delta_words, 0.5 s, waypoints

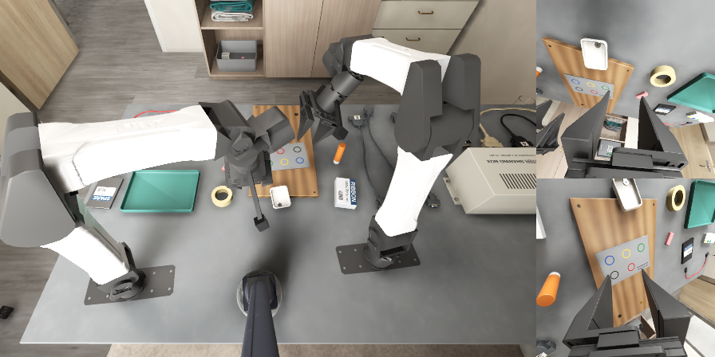R 109 518 467, -49 87 -6, -86 -50 -10, 50. L -41 519 320, -1 89 46, -99 4 -10, 50. Camera 632, 0 84 55, 100 0 0

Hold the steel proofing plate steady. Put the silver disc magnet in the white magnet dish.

done
